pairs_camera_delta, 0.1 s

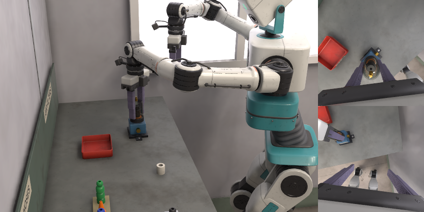R 69 -142 1727, 1 92 39, 20 -39 90, 128. L -88 28 1614, 1 92 39, 50 -34 79, 51. Camera 748, -1 -92 -39

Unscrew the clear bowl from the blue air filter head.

R: position x=+0 y=+0 z=+0 | L: position x=+0 y=-3 z=-1 rotation rx=-0.2 ry=-24.8 rz=-10.6 grip=-10
